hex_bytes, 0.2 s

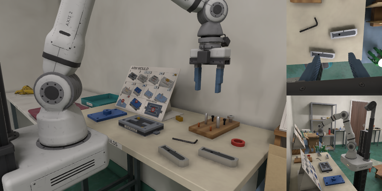R 202 108 601, -1 100 -1, 69 0 -72, 57. Camera 344, 0 21 98, 100 2 0

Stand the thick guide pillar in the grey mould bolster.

A2E76A8D17F380B81286E
